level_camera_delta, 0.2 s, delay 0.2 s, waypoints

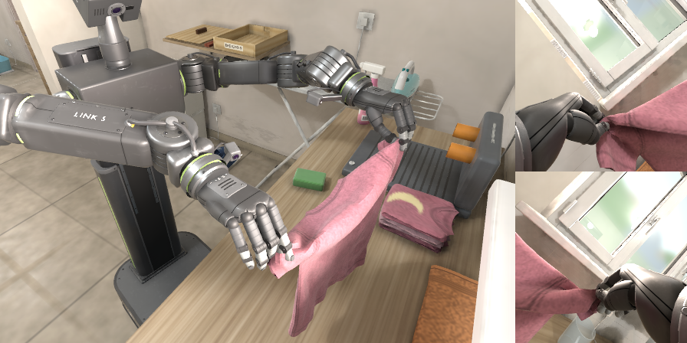R 20 322 247, 42 80 -43, 56 -61 -57, 0, tips 17 51 99, 19 56 108, 4 31 99, -10 39 102, -23 40 92. L 249 308 470, 36 79 -49, -55 61 57, 0, tips 17 -42 101, 19 -50 107, 6 -41 103, -10 -40 102, -23 -41 92. Base. Camera 647, 0 62 79, 100 0 0

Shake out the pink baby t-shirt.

R543516450490500490500t503525478i495461482m500500500r500500500l500500500 L542498450490499490500t503468475i497529485m498507495r500498500l500500500
